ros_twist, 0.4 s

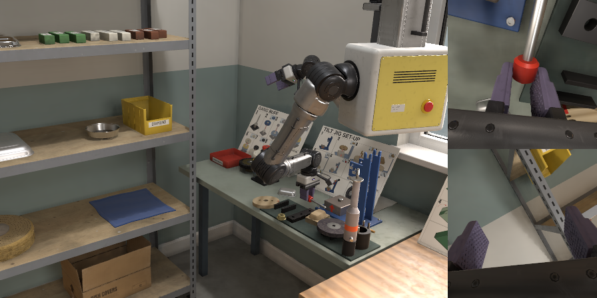R 527 201 503, 57 66 -49, -57 75 35, 94. L 346 99 45, 0 0 -100, -39 92 0, 25. Base. Camera -1289 994 888, 90 -28 -33, -29 -96 2

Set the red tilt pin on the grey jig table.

right_twist: {linear: {x: 0.000, y: 0.000, z: 0.000}, angular: {x: 0.00, y: 0.00, z: 0.00}}
right_gripper: {position: 0.094}
left_twist: {linear: {x: 0.104, y: 0.022, z: 0.000}, angular: {x: 0.00, y: 0.00, z: 0.53}}
left_gripper: {position: 0.000}
cmd_vel: {linear: {x: 0.000, y: 0.000}, angular: {z: 0.000}}
